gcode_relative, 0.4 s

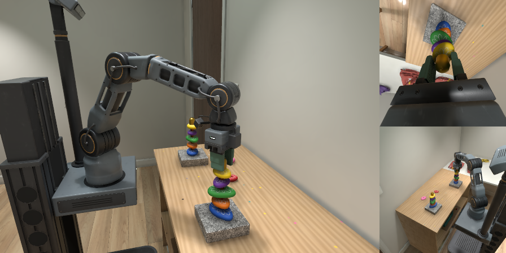R 431 -335 1010, 0 0 -100, 81 59 0, 35. Base. Camera 214 -891 1294, 21 93 -29, 97 -23 -2

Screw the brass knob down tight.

G91 G1 X0.0 Y0.0 Z0.0 A0.0 B-0.1 C47.5 S34.8
